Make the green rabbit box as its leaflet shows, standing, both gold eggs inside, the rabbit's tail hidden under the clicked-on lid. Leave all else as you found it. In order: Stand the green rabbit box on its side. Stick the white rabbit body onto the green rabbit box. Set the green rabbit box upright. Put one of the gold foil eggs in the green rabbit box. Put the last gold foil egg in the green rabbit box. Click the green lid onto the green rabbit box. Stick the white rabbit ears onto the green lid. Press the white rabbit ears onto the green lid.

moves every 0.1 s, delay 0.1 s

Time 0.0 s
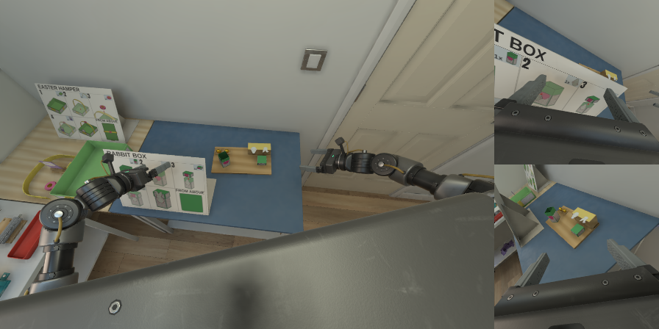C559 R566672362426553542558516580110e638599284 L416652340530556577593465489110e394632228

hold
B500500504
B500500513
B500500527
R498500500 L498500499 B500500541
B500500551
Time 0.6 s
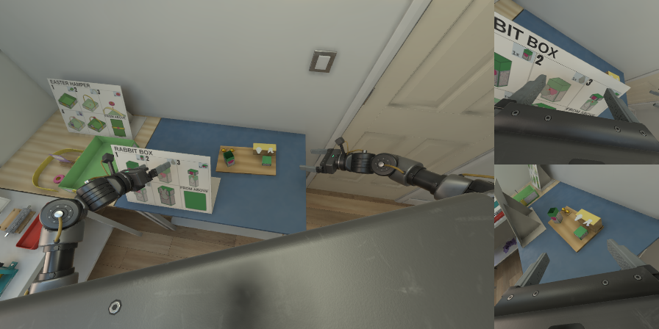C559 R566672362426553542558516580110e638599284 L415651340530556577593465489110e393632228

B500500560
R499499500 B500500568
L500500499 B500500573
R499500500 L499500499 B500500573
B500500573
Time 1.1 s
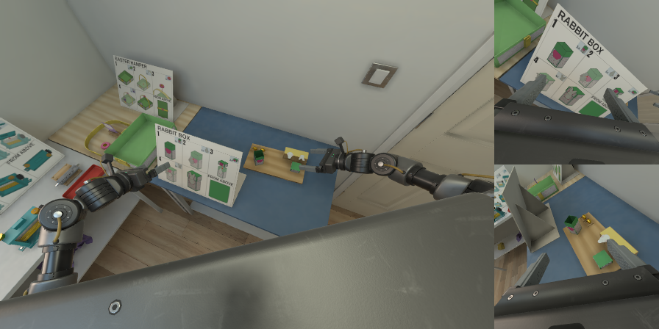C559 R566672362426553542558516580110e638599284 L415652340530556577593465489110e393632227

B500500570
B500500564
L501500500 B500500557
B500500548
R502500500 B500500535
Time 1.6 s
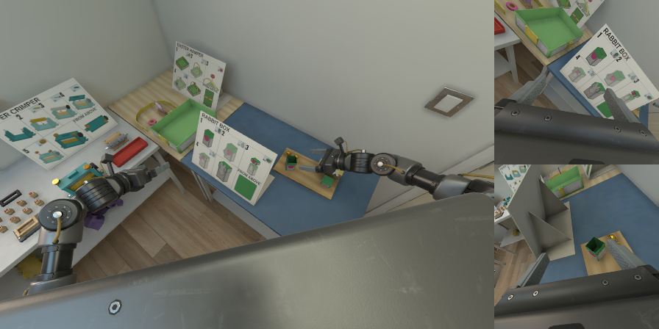C559 R566672362426553542558516580110e638599284 L415652340530556577593465489110e394632227

B500500522
L502499501
R502500499
hold
hold
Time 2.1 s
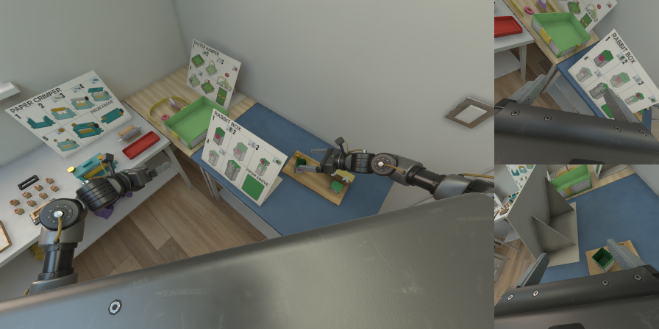C559 R566672362426553542558516580110e638599284 L416652340530556577593465489110e393632228

hold
hold
R499501501497504498500
R499502503494508496500
R498504506489515492500
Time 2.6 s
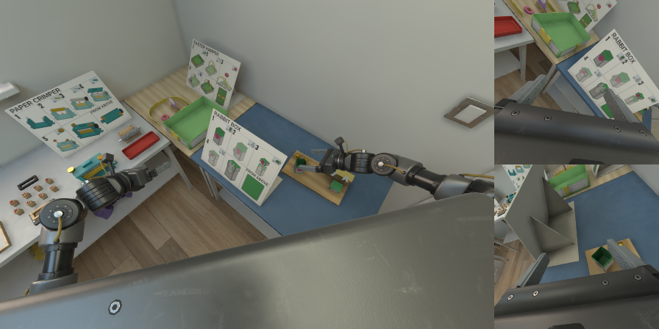C559 R566673362430557544562518576110e638599283 L416652340530556577593465489110e394632228

R497507508486522490500
R497511507486527488500
R499515506488529488460
R502518505492530488460
R505521503495531488460
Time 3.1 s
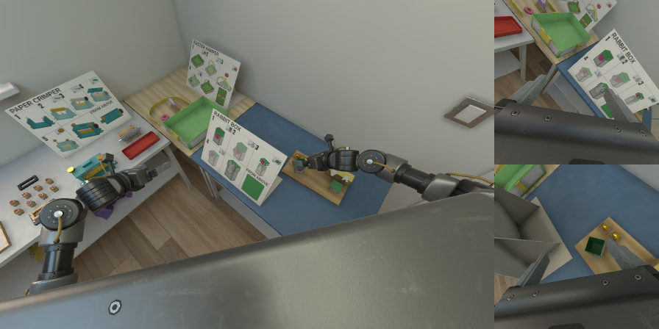C559 R566679366466577554592515536108e633605286 L416652340530556577593465489110e394632228

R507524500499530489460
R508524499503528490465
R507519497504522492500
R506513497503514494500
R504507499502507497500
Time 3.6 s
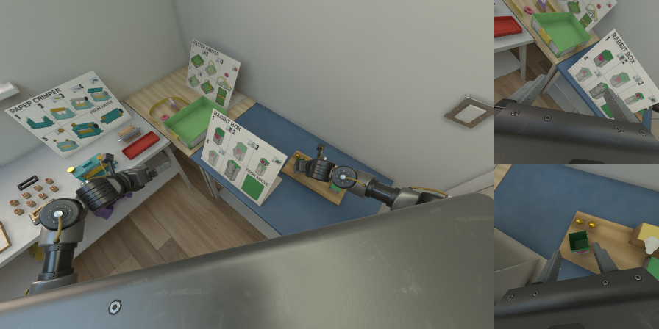C559 R569689365503578562600501494058e621618283 L416652340530556577593465489110e394632228

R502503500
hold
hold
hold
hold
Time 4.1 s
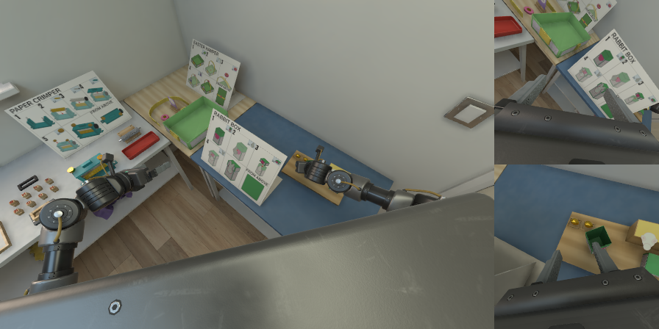C559 R569690365505578563600500492058e621618283 L416652340530556577593465489110e394632228

hold
R500505501
R500511503
R500519505
R500526507500499500500
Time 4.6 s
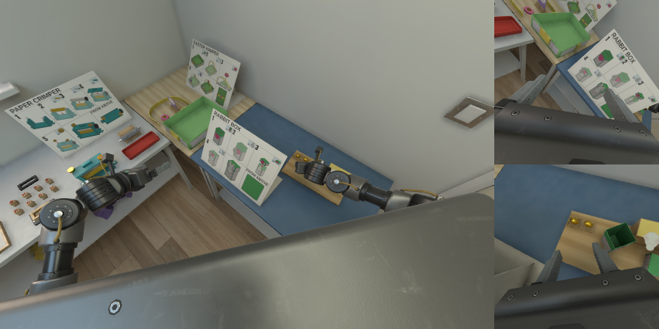C559 R569694367505578563600500492058e618620284 L416651340530556577593465489110e394632228

R500527510
R500524512500500500495
R501520513
R501516512
R501511509500500500495
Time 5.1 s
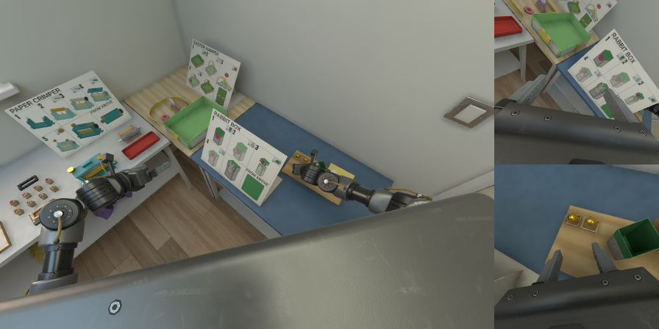C559 R570706373505578563600500492053e610623287 L416652340530556577593465489110e394632228

R501508505500500500496
R501503503
hold
hold
R500500500500500500495
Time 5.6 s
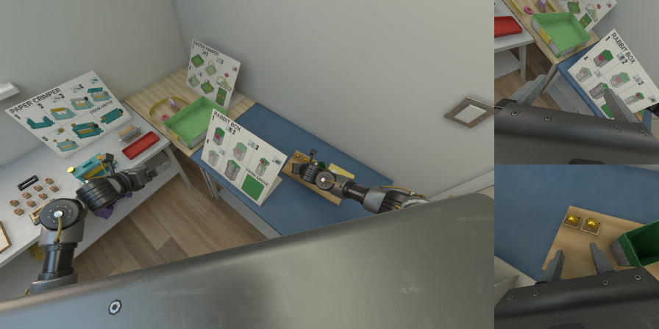C559 R570708374505578563600500492049e609624288 L416652340530556577593465489110e394632228

R500500500
R500500500500500500495
hold
R500500500500500500495
hold
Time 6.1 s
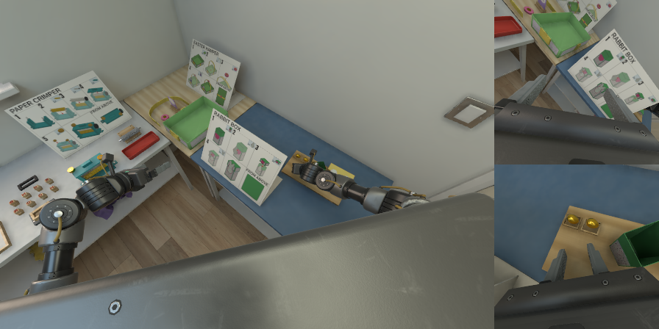C559 R570708374505578563600500492034e609624288 L416652340530556577593465489110e394632228

R500500500500500500495
hold
R500499500500500500495
hold
R500500500500500500495
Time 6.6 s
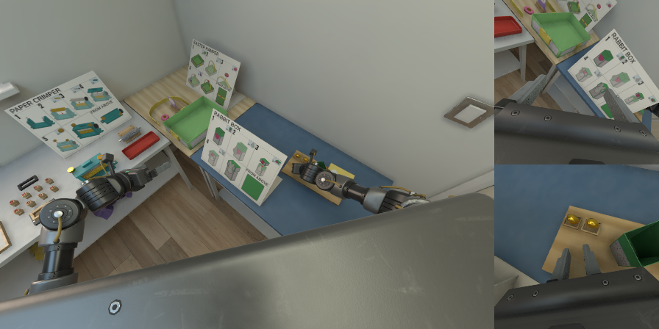C559 R570708374505578563600500492024e609624288 L416652340530556577593465489110e394632228

hold
R500500500500500500495
hold
R500500500500500500495
hold
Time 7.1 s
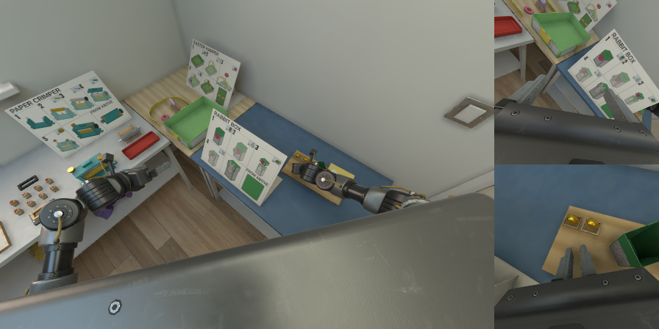C559 R570708374505578563600500492009e609624288 L416652340530556577593465489110e394632228

R500500500500500500497
hold
R500500500500500500497
hold
R500498499
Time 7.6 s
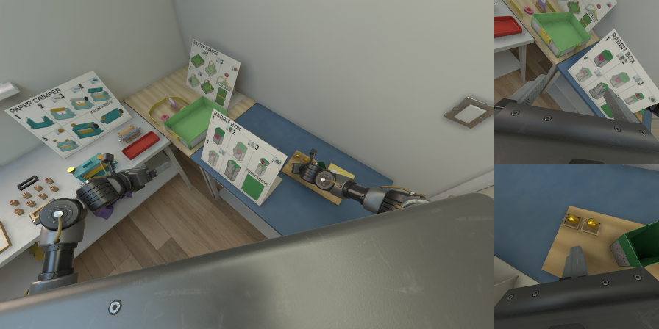C559 R570708374505578563600500492000e609624288 L416652340530556577593465489110e394632228

R500495499
R500490500
R500486500
R500485500
R500488500
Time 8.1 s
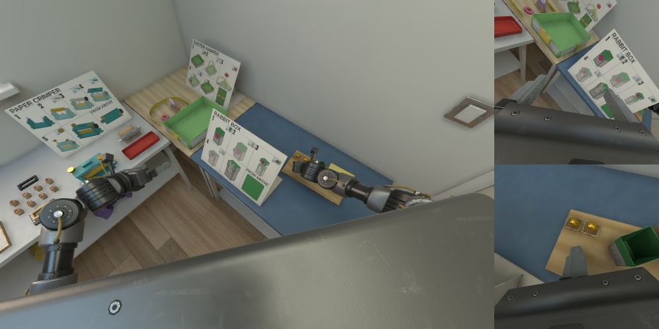C559 R570703374505578563600500492000e612622288 L416652340530556577593465489110e394632228

R500492500
hold
hold
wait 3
R504494497501499499500
R511487492502498499500
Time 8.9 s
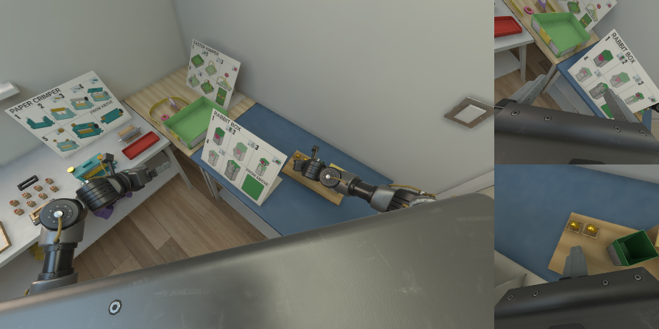C559 R570701374505578563600500493000e614621288 L416652340530556577593465489110e394632228

R523478484503496499500
R532474477505495499540
R539478474505494500540
R540487474504493501540
R533495480503493501540
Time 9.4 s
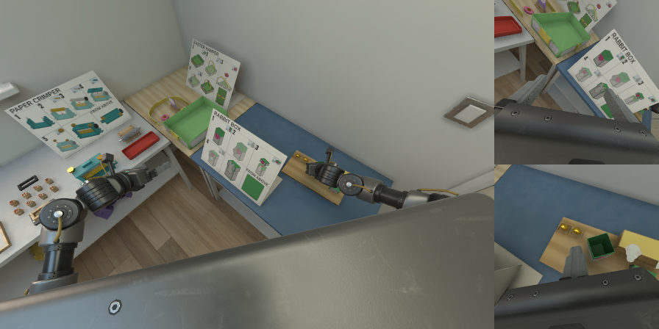C559 R585690364500573568600499501006e633608279 L416651340530556577593465489110e393632228

R522500487502495501540
R511501494501498501531
hold
hold
R500500500
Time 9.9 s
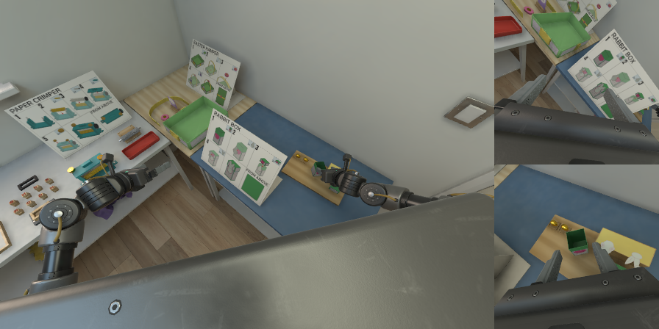C559 R593690359495572570600500507058e638604276 L416652340530556577593465489110e394632228

hold
hold
R500505501
R500511504500499500500
R499520507
R500526510
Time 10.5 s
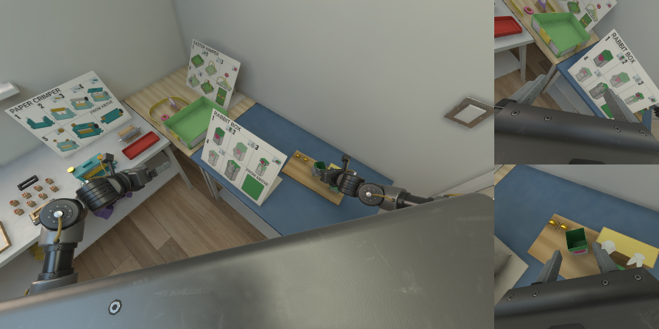C559 R593694361495572570600500507058e635607276 L416651340530556577593465489110e394632228

R499528512500499500500
R499524515500499500495
R499520515
R499515514
R499511510500500499495
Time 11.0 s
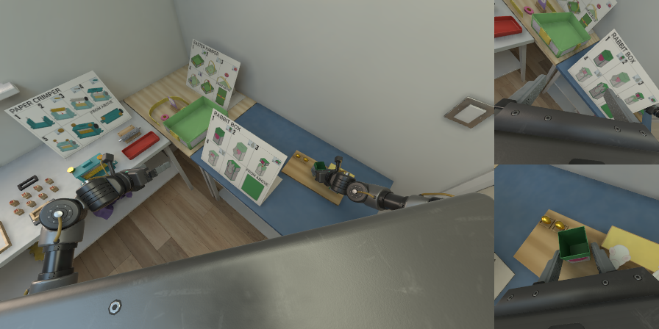C559 R592706368494572570600500508053e626615280 L416652340530556577593465489110e394632228

R499507506
R500503503
hold
hold
R500500500500500500495
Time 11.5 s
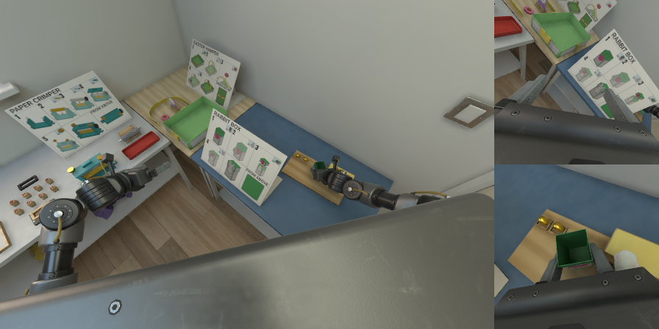C559 R592708370494572570600500508049e624616282 L416652340530556577593465489110e394632228

hold
R500500500500500500495
hold
R500499500500500500495
R500496500
R500493500
R500488500
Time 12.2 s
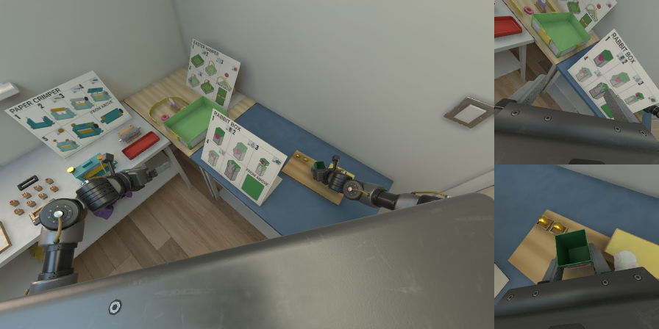C559 R592707370495572569600499508044e625615282 L416652340530556577593465489110e394632228

R500485500
R501486500
R500490500
R500495500
hold
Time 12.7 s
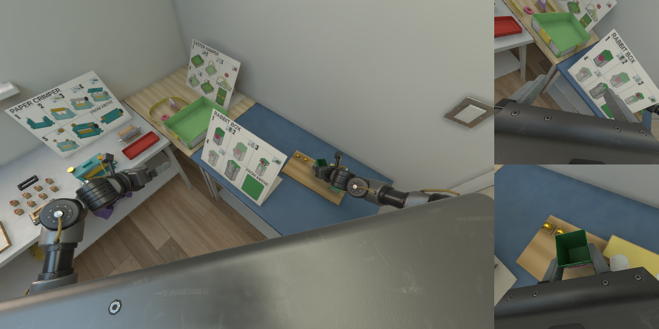C559 R592701370495572570600500508044e628612282 L416652340530556577593465489110e394632228

hold
hold
hold
R500500499500505505500
R499499498500511510500
R498498497500521518500
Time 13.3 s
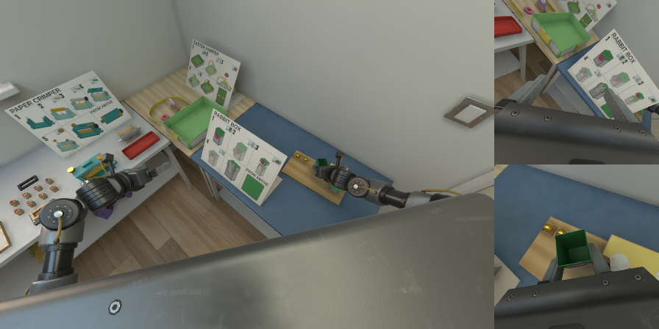C559 R592701370495571570600507501044e628613280 L416652340530556577593465489110e394632228

R498497497500529524500e493513483
R498498497500534530500
R497498497500536532500
R497499497501537533500
R497500497501537534500
